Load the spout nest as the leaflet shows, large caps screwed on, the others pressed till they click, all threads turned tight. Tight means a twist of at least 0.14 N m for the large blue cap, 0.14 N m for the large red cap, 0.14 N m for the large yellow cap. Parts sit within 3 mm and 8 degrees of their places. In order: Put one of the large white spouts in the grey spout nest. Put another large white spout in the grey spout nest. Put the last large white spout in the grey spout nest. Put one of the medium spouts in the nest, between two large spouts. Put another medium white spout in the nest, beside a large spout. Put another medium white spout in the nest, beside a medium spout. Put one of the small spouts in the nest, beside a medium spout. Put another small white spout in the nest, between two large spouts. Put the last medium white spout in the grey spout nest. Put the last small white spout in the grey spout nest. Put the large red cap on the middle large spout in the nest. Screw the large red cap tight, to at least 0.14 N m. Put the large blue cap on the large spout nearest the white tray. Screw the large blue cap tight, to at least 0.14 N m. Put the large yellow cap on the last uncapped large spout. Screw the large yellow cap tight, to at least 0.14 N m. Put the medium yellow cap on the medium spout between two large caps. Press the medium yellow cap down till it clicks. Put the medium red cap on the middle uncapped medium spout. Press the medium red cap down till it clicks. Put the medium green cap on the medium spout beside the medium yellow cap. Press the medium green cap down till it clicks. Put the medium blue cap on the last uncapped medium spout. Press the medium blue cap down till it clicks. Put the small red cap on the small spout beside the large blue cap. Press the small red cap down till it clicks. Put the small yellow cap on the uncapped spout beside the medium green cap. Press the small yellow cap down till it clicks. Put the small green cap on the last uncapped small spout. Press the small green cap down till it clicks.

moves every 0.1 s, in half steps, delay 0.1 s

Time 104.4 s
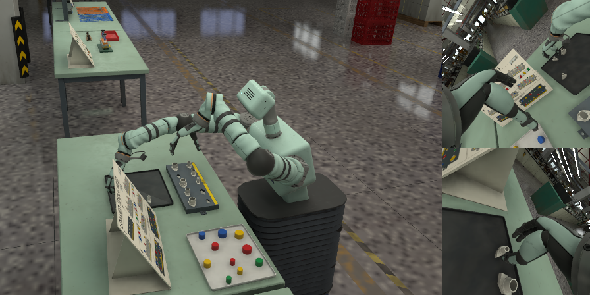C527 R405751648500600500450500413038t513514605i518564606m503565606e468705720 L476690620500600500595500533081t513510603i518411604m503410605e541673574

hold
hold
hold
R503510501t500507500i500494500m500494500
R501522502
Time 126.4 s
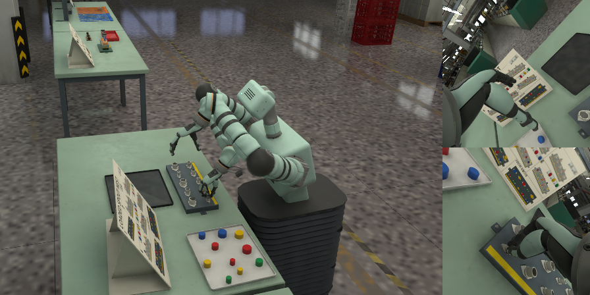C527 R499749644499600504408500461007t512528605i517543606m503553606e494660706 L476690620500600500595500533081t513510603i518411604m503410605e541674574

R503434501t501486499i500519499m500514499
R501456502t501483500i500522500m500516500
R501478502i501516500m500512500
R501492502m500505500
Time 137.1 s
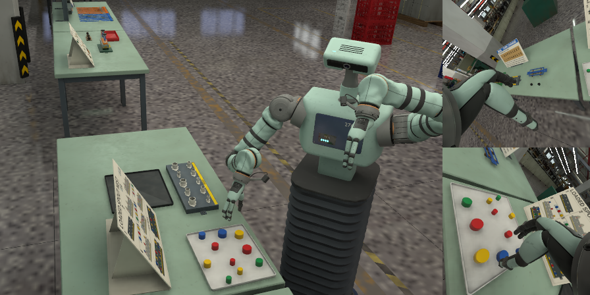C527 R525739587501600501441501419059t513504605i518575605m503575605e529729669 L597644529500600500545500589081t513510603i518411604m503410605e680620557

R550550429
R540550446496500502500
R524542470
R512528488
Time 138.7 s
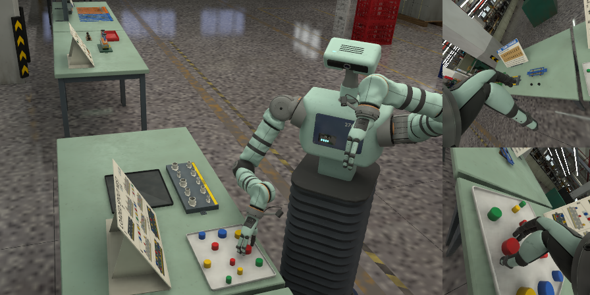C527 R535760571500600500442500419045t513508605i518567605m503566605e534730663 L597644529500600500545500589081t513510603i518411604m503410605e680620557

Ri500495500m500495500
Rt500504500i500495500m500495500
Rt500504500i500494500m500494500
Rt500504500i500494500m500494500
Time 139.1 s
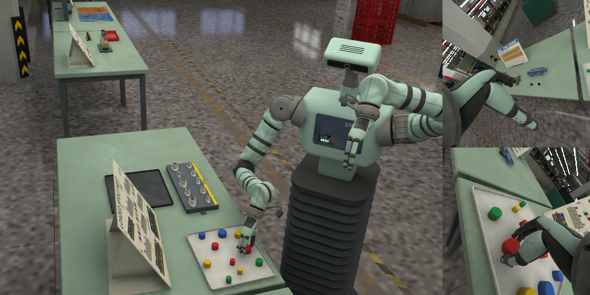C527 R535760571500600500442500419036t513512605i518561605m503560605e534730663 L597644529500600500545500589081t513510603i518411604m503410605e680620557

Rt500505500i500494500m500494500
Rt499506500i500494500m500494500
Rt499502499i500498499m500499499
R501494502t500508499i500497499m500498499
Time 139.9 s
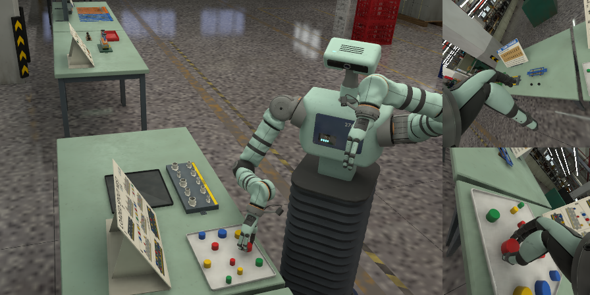C527 R535755572500600500443500418027t513516605i518555605m503555606e532730663 L597644529500600500545500589081t513510603i518411604m503410605e680620557

R462446559500472500500
R443468587500460500500
R436484601500454500500
R435492603502452499500
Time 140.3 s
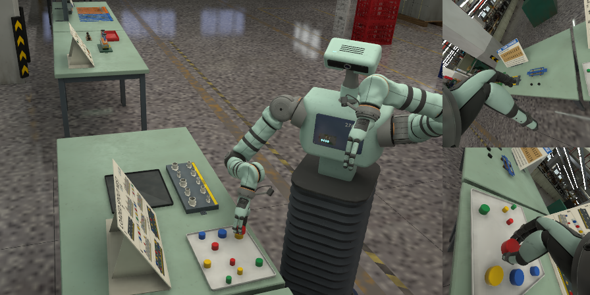C527 R527746584500600500459499409027t513515605i518554605m504555605e523725675 L598644528500600500545500589081t513510603i518411604m503410605e680620557

R435496603502452499500e460428621
R437498602501452497500e476428612
R434498601499452498500e485426599
R434496601500452500500e494432583
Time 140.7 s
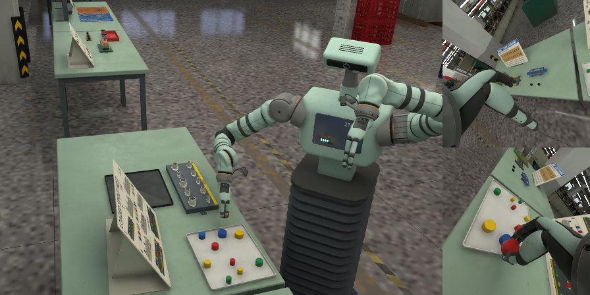C527 R512746610501600500500500400027t513515605i518554605m504555605e514706708 L597644529500600500545500589081t513510603i518411604m503410605e680620557

R434496601500452500500e501444565
R434498601500452500500e505458548
R436496601501452502500e505470533
R436496601503452501500e502476521
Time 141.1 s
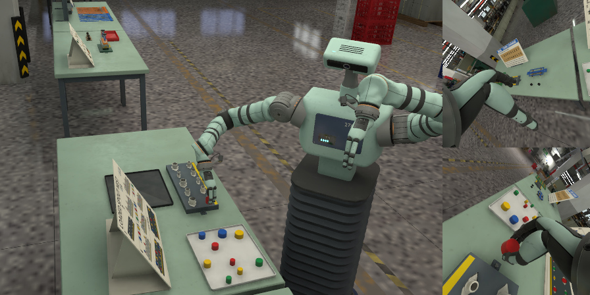C527 R497745632500600499536499407027t513515605i518554605m504555605e515696720 L597644529500600500545500589081t513510603i518411604m503410605e680620557

R436498601502452499500t502516496m500494498
R436498601502452499500
R436496601503452501500
R436498601503454501500
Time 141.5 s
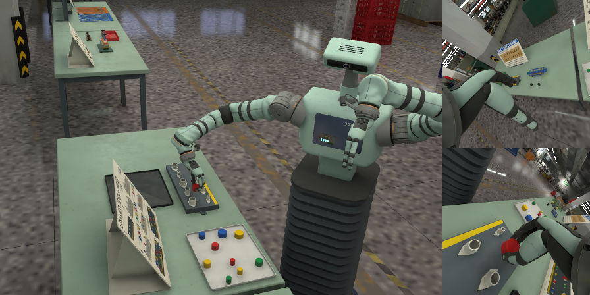C527 R485745651501600499564499423027t514515604i518554605m504555605e515692722 L597644529500600500545500589081t513510603i518411604m503410605e680620557

R444500593503458501500
R453502578503464501500
R469506554503474501500
R483508531503484501500
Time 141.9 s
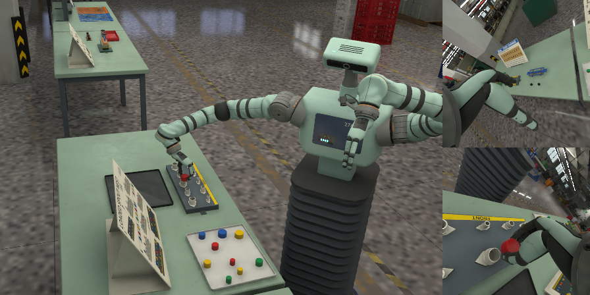C527 R471746673501600499586499449026t514515604i518554605m503555605e510688717 L597644529500600500545500589081t513510603i518411604m503410605e680620557

R494504516
R500498504501498502500
hold
hold
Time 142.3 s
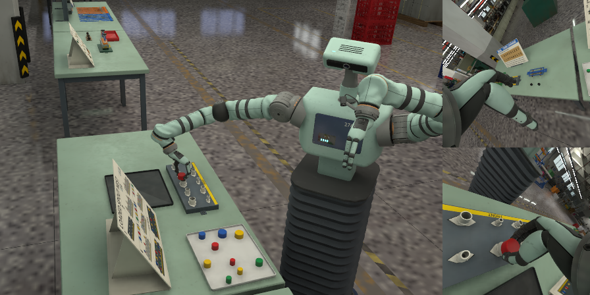C527 R470748675501600500588499453026t514515604i518554605m503555605e509688716 L597644529500600500545500589081t513510603i518411604m503410605e680620557

R509502501501500502500
R513508499t500516497
R510512498
R506514500
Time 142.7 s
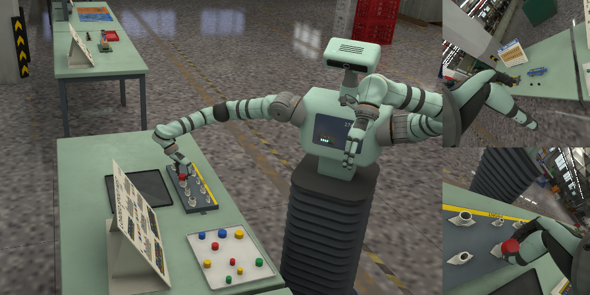C527 R471750675500600500588500453026t514515604i518554605m503555605e510690717 L597644529500600500545500589081t513510603i518411604m503410605e680620557

R503514501
R503512501
hold
hold
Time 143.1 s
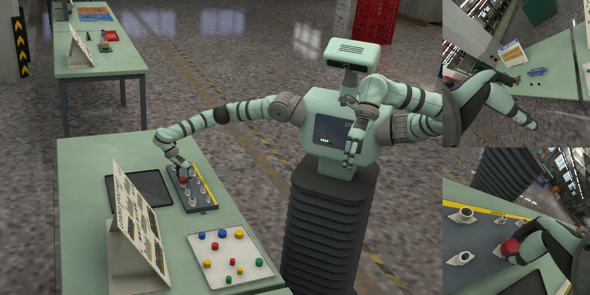C527 R471753675500600500588500453027t513515604i518554605m503554605e511692716 L597644529500600500545500589081t513510603i518411604m503410605e680620557

hold
R502502499501548502500t501518497m500494498
R501502497501594502500t501519496i500490497m500493498
R502502499500606500500
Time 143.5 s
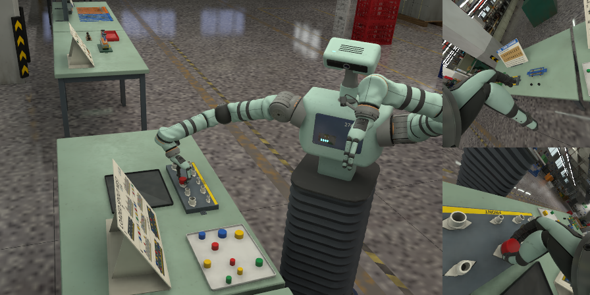C527 R471753674499600501567501426026t513515604i518554605m503554605e515692723 L597644529500600500545500589081t513510603i518411604m503410605e680620557

R500504500498610501500
R498504501498610501500
R499504503498610501500
R499506503500610500500e553490549
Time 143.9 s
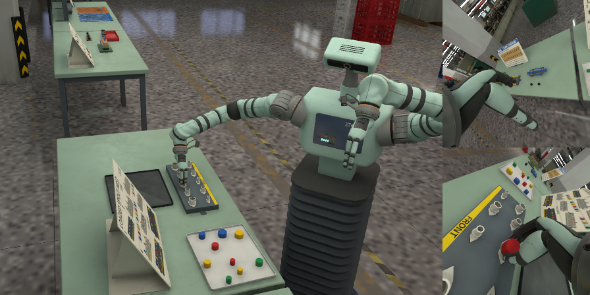C527 R470753674500600502490502401026t512515604i519554605m503554605e528692736 L597644529500600500545500589081t513510603i518411604m503410605e680620557

R500506504500610500500
R502504504498606501500e543522521
R502504504497604503500e554576499
R500504504499608503500t505518496
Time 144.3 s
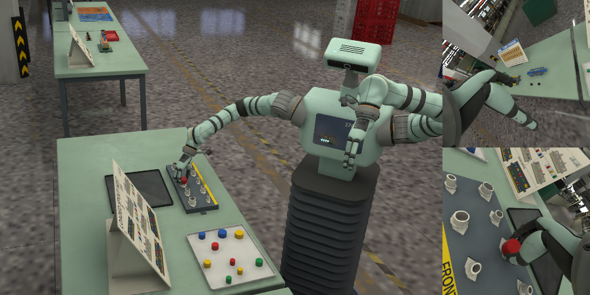C527 R470753674501600501421502439026t511516604i519554605m503555606e537696740 L597644529500600500545500589081t513510603i518411604m503410605e679621557

R500504504499610503500e533598454
R500504504501610502500
R502504504501610502500
R502502504501610502500
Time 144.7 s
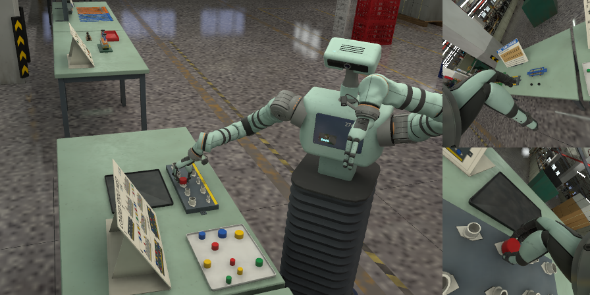C527 R469754675500600499402500518026t513516604i519554605m503555606e542717727 L597644529500600500545500589081t513510603i518411604m503410605e679620557

R502502504500612500500i498489496
R502502504502610499500
R503502503502604499500
R506504500504568498500
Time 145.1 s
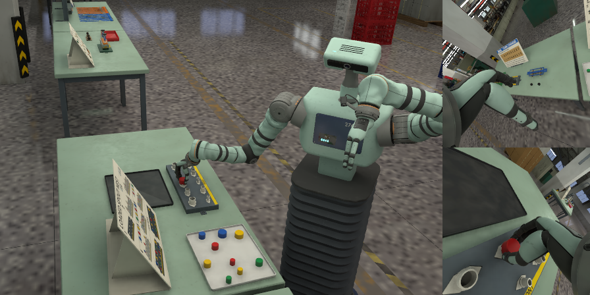C527 R469754676500600498447502585026t514515604i517554605m503554605e543735692 L597644529500600500545500589081t513510603i518411604m503410605e680620557

R506502500504526498500
hold
R503502501
Rt501515498i500491498m501494498
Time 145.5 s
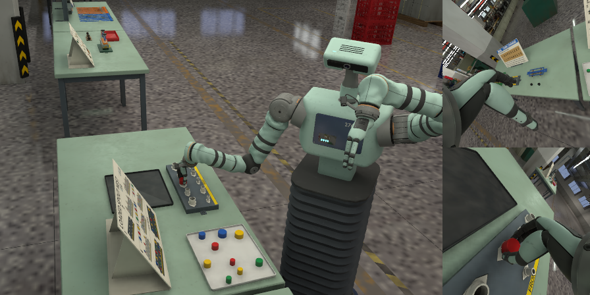C527 R469754676500600499456501590026t514516604i517555605m503555606e543736686 L597644529500600500545500589081t513510603i518411604m503410605e680620557

Rt500506499i500497499m500498499
Rt500499500i500501500m500501500
Rt500499500m500501500
R501500502500494500500t500498500i500501500m500501500
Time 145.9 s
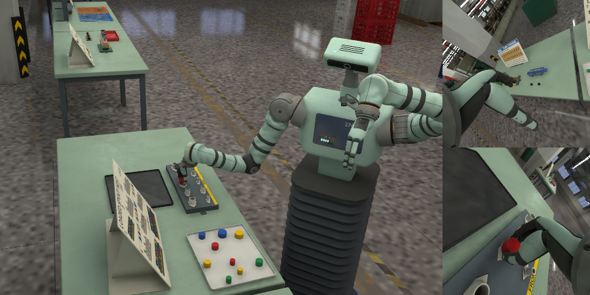C527 R470754676500600500456500590029t514514604i518557605m503556606e543736686 L597644529500600500545500589081t513510603i518411604m503410605e680620557

R500496500501460502500t500497500i500502500m500502500
R500494500499422503500t500495500i500506500m500506500e493462644
R503494501498404501500t499495500i500509500m500510500
R506494500499398498500t499498500i500507500
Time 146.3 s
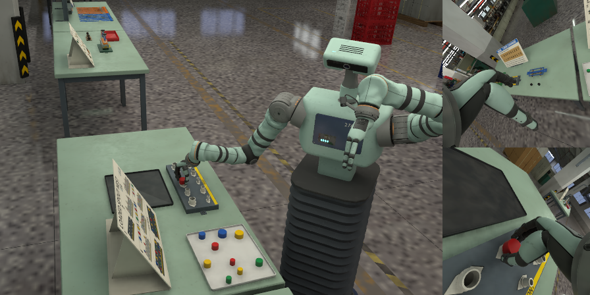C527 R469754675499600501419499559039t514510604i518562605m503562606e542728711 L597644529500600500545500589081t513510603i518411604m503410605e680620557

R506494500498396496500t499501500
R504496498497396499500t499503500m500501499
R504496498497396499500
R504494498497398499500
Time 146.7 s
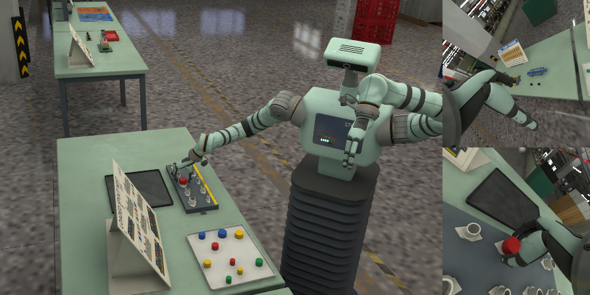C527 R470754675501600502401501483042t513512604i518566605m503566605e541708735 L597644529500600500545500589081t513510603i518411604m503410605e680620557

R504494500496398500500
R505494502496396500500
R502494506497398499500e457424507
R500494504498400501500
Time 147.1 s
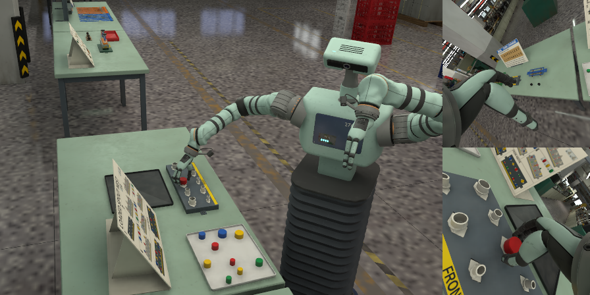C527 R471754675501600502442502418041t513512604i518566605m503566605e533688741 L597644529500600500545500589081t513510603i518411604m503410605e680620557

R500492500498400501500
R502492499497398499500
R502494499497396499500
R500494500497402499500
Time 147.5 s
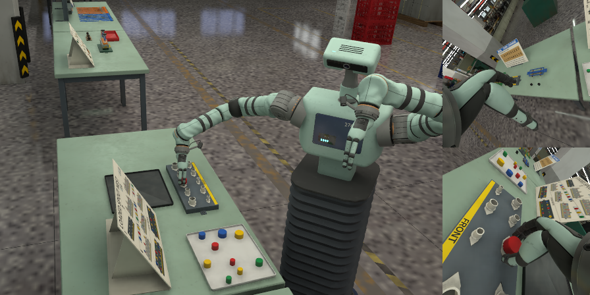C527 R470754675500600501516501401041t513512604i518566605m503566605e524691733 L597644529500600500545500589081t513510603i518411604m503410605e680620557

R500492500500438500500
R501492502500476500500
R503494501
hold
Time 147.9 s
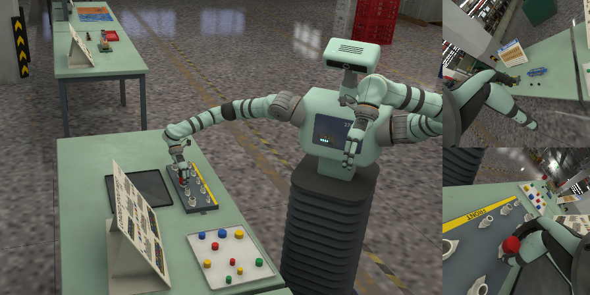C527 R470753675500600500543500410041t513512604i518566605m503566605e519692728 L597644529500600500545500589081t513510603i518411604m503410605e680620557

Rt500502500i500498500m500498500
R503496501t500505500i500495500m500496500
Rm500496500
Rt500505500i500495500m500496500
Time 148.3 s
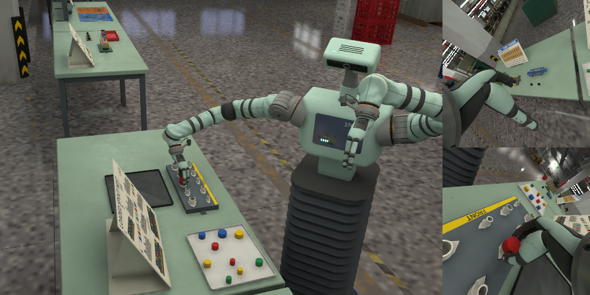C527 R470753675500600500543500410034t513516604i518562605m503563605e519691728 L597644529500600500545500589081t513510603i518411604m503410605e680620557

Rt500504500i500496500m500496500
Rt500504500i500496500m500496500
Rt500499500i500501500m500496500
Rt500501500i500499500m500501500
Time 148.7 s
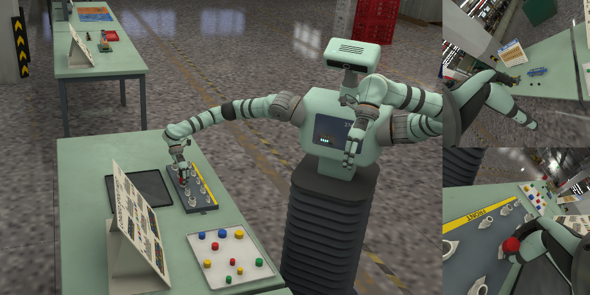C527 R470753675500600500543500410030t513517605i518560605m503559605e519691728 L597644529500600500545500589081t513510603i518411604m503410605e680620557

R503496501500506500500t500507499i500496499m501499500
R503498501500540500500t501514497i500492498m501498499
R504500500500582500500m500496499
R505500502501602502500t501513497i499492498
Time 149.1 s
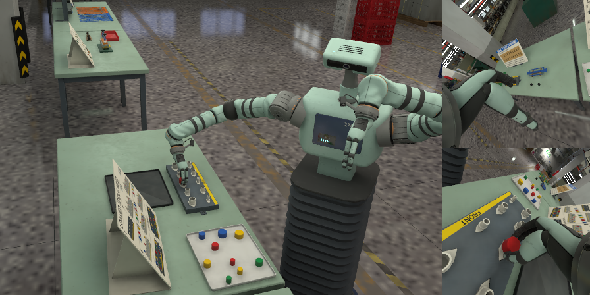C527 R470754675500600501512501401027t512519604i518559605m504559605e525691734 L597644529500600500545500589081t513510603i518411604m503410605e680620557

R503502503501606502500t502514497i499491498m500495499
R501502502499602503500t503515497i499490498e531466537
R504502500498596501500e534500525
R506502500498598501500m500494498e548556510
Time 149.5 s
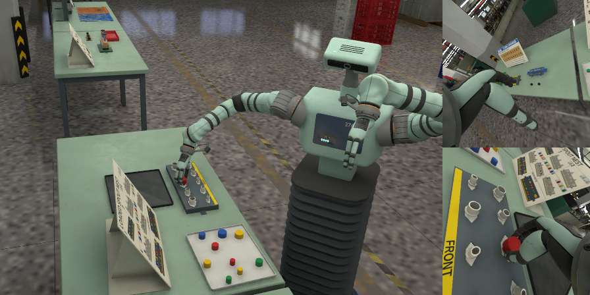C527 R471754675501600501439502421027t512520604i518559605m503560605e533687742 L597644529500600500545500589081t513510603i518411604m503410605e680620557

R503500501499602503500t503514496
R501500502499606503500
R501500502501608502500
R503500501501608502500e511604424
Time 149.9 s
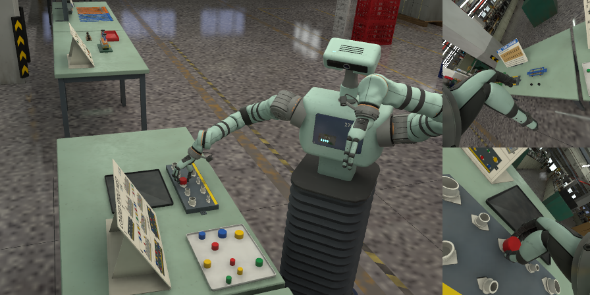C527 R470754675501600499401501488027t513520604i518559605m503559605e540706736 L597644529500600500545500589081t513510603i518411604m503410605e679620557

R502500499501608502500
R502500499502606499500
R501500502502606499500
R501498502502606499500
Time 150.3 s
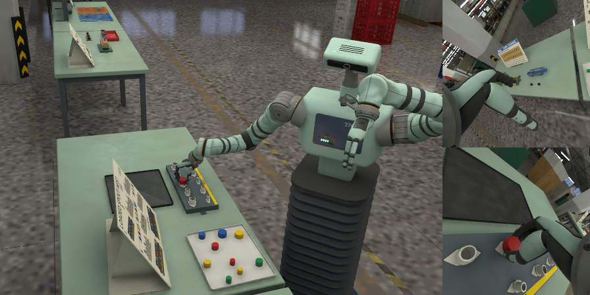C527 R470754675500600498424501565027t514519604i518559605m503559605e542729710 L597644529500600500545500589081t513510603i518411604m503410605e680620557

R500498500504606500500e511560287
R502498499504606498500e501524276
R506500498503604497500t502516496m501497499e484482296
R509502496505572496500
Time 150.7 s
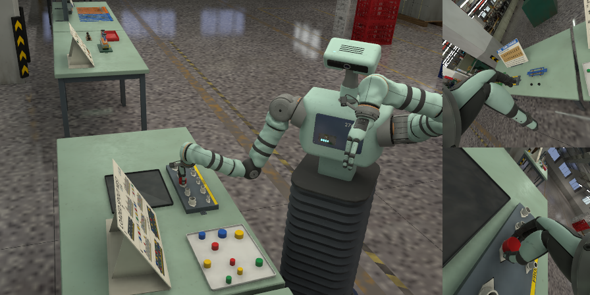C527 R470754675499600498494502600027t513519604i518558605m503558605e541735665 L597644528500600500545500589081t513510603i518411604m503410605e680620557

R507500497506530498500
hold
hold
Rt501514497i499491498e503498492
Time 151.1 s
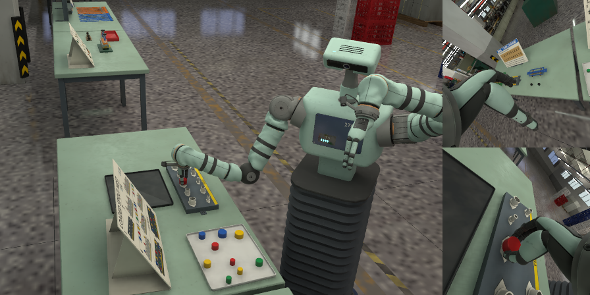C527 R470754675500600500508500600027t514519604i518559605m504559605e540732659 L597644529500600500545500589081t513510603i518411604m503410605e680620557

Rt500506499i500496499m500498500
Rt500499500i500501500m500501500
R502498499500492500500t500499500m500501500e506504498
R503496501500456500500t500498500i500502500m500502500e522522543
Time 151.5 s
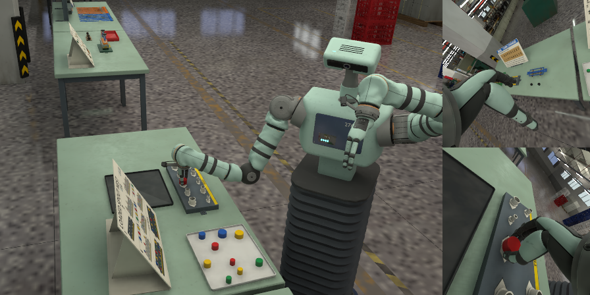C527 R470754675499600500505500600030t514518604i518560605m503560605e540733658 L597644529500600500545500589081t513510603i518411604m503410605e680620557

R503494501500416500500t500498500i500502500m500502500
R503494501499398498500t500496500i500504500m500504500
R503496503499394498500t499495500i500505500m500505500e525508657
R503496501499394498500t499497500
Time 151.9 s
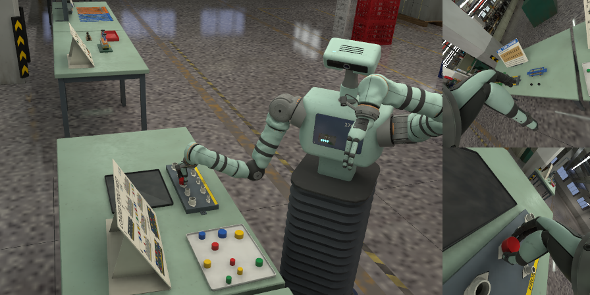C527 R470754675500600501447499585035t514515604i518563605m503563605e547738676 L597644529500600500545500589081t513510603i518411604m503410605e680620557

R502498499497394499500t499498500
R502498499497394499500e499438668
R504498500497394499500
R504496500497394499500
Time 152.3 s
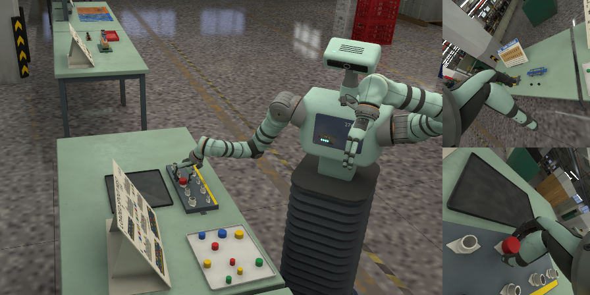C527 R470754675500600501401500511041t513512604i518566605m503566605e549726720 L597644529500600500545500589081t513510603i518411604m503410605e680620557

R503494501497402499500
R502494504497440499500
hold
R502496499498496501500
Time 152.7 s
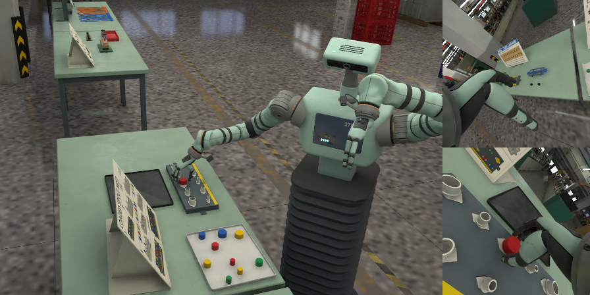C527 R470754675500600501406501465041t513512604i518566605m503566605e547714733 L597644529500600500545500589081t513510603i518411604m503410605e680620557

R502496499
hold
Rt500503500i499497500m500498500
R501496502t500506500i499495500m500495500
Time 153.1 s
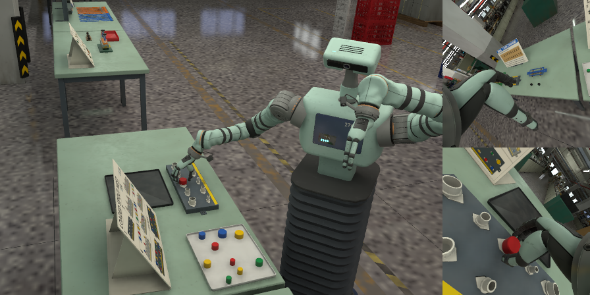C527 R470754675500600501407500464041t513512604i518566605m503566605e547714733 L597644529500600500545500589081t513510603i518411604m503410605e680620557

R501496502497500499500
Rt500504500i500495500m500496500
Rt500504500i500495500m500496500
Rt500501500i500499500m500496500
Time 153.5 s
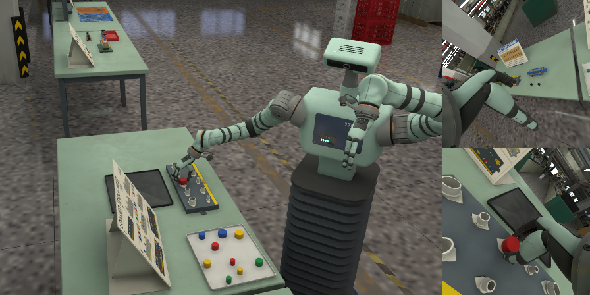C527 R470754675500600499407500464030t513517604i517561606m504560605e547714733 L597644529500600500545500589081t513510603i518411604m503410605e680620557

Rt500499500m500496500
Rt500501500i500498500m500501500
R503496501500506500500t501508499i500493499m500499500
R503498501500544500500t501515497i500490498m500497499e509538466
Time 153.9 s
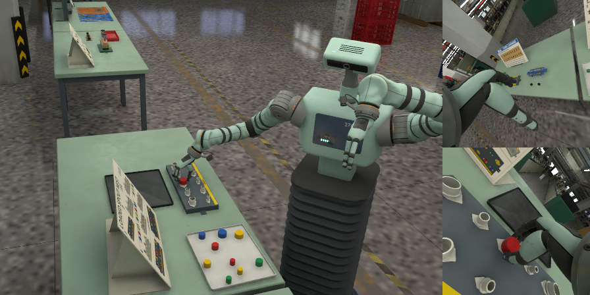C527 R470753675500600499406500466029t513518605i517560606m503559605e547714733 L597644529500600500545500589081t513510603i518411604m503410605e680620557

R502500499500584500500t501515497i500490498m500495499
R502500499501600502500t502516496i500488497m500495498
R502502499503604501500t503517495i499487496m500495498
R502502499502606499500t504519495i499486496m500494498
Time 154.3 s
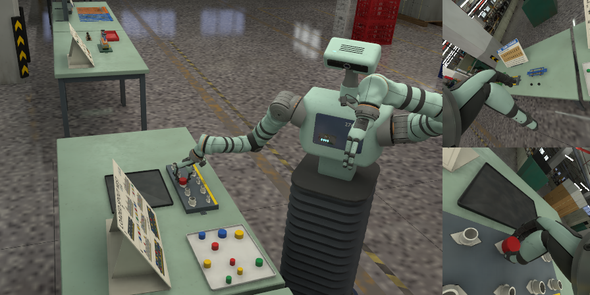C527 R470754675500600499406500535026t511519604i518559605m503558605e548730712 L597644529500600500545500589081t513510603i518411604m503410605e680620557

R500500500500606500500
R501500502502604499500
R503500501504604498500m501496499
R504500498504606498500
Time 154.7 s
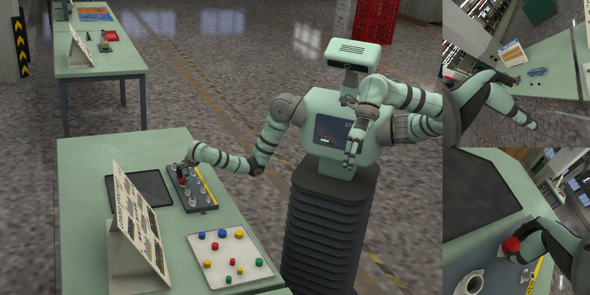C527 R470754675500600498460501592026t511519604i518558605m503557605e546738675 L597644529500600500545500589081t513510603i518411604m503410605e680620557

R502500499503606501500
R502498499503604501500e448438366
R502500499502602499500t506520494m500495498e438418374
R504500498502586499500e438414404
